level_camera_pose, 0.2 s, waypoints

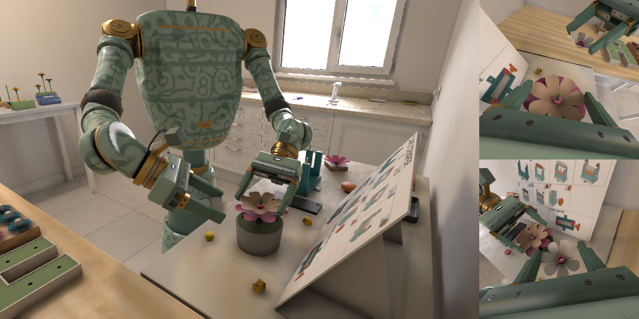R -37 269 437, 83 55 9, 11 1 -99, 70. L 53 315 526, -45 56 -70, -84 -1 54, 98. Base. Camera 1281, 1 38 93, 100 -2 0
R491567359583555509511501401070 L513579382455556430416499554098 B500500500

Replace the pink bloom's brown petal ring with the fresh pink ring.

R491567359583555509511501401069 L513578382455556430416499554096
